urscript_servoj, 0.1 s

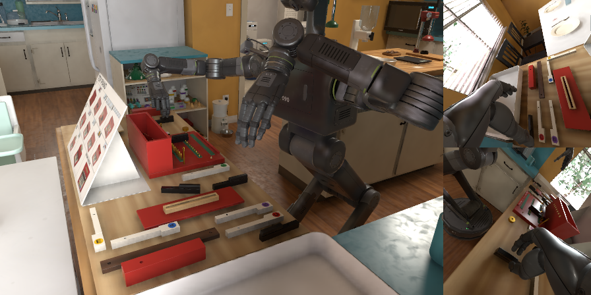R joints 1 76 15 81 112 -100 -88, 332 -519 912, 0 0 -100, 14 99 0, 21, tips 15 29 125, 24 65 126, 6 65 126, -10 40 66, -21 39 60. L joints 111 54 -78 117 -106 102 -103, 458 240 1114, 0 0 -100, -94 -34 0, 96, tips 15 12 123, 21 -106 124, 4 -106 125, -13 -107 122, -28 -104 102. Torso joints 263. Base. Camera 940 802 1416, -52 -75 -42, -82 57 1
servoj([0.0088, 1.3309, 0.2545, 1.4188, 1.9551, -1.7371, -1.5377]) # right
rq_move(200) # right
set_thumb([0.015, 0.029, 0.125]) # right
set_index([0.024, 0.065, 0.126]) # right
set_middle([0.006, 0.065, 0.126]) # right
set_ring([-0.010, 0.040, 0.066]) # right
set_little([-0.021, 0.039, 0.060]) # right
servoj([1.9441, 0.9413, -1.3648, 2.0350, -1.8539, 1.7849, -1.8022]) # left
rq_move(0) # left
set_thumb([0.015, 0.012, 0.123]) # left
set_index([0.021, -0.106, 0.124]) # left
set_middle([0.004, -0.106, 0.125]) # left
set_ring([-0.013, -0.107, 0.122]) # left
set_little([-0.028, -0.104, 0.102]) # left
set_torso([0.263])
set_base([0.000, 0.000, 0.0000])

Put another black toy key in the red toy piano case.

servoj([0.0074, 1.3131, 0.2381, 1.4124, 1.9377, -1.7218, -1.5579]) # right
rq_move(199) # right
